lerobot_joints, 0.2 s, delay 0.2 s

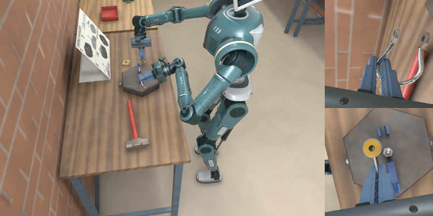R joints 62 29 -57 89 -101 93 -49, 494 -88 160, -5 34 -94, 98 18 1, 2. L joints 38 25 -73 120 -30 -100 -14, 479 102 174, 93 23 -29, -29 -2 -96, 9. Torso joints 478. Base. Camera 334 1164 1138, 2 -67 -75, -100 -3 0
{"right_j1.pos": 61.5, "right_j2.pos": 29.0, "right_j3.pos": -56.8, "right_j4.pos": 88.9, "right_j5.pos": -100.8, "right_j6.pos": 93.0, "right_j7.pos": -49.0, "right_grip.pos": 2, "left_j1.pos": 37.7, "left_j2.pos": 25.3, "left_j3.pos": -73.4, "left_j4.pos": 120.2, "left_j5.pos": -30.2, "left_j6.pos": -99.7, "left_j7.pos": -14.0, "left_grip.pos": 8, "t1.pos": 478.1, "forward.pos": 0.0, "left.pos": 0.0, "turn_left.pos": 0.0}

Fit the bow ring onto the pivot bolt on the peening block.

{"right_j1.pos": 61.6, "right_j2.pos": 29.1, "right_j3.pos": -56.7, "right_j4.pos": 89.0, "right_j5.pos": -100.6, "right_j6.pos": 93.1, "right_j7.pos": -49.0, "right_grip.pos": 0, "left_j1.pos": 42.8, "left_j2.pos": 10.9, "left_j3.pos": -81.1, "left_j4.pos": 100.9, "left_j5.pos": -46.4, "left_j6.pos": -97.7, "left_j7.pos": -9.0, "left_grip.pos": 0, "t1.pos": 477.8, "forward.pos": 0.0, "left.pos": 0.0, "turn_left.pos": 0.0}
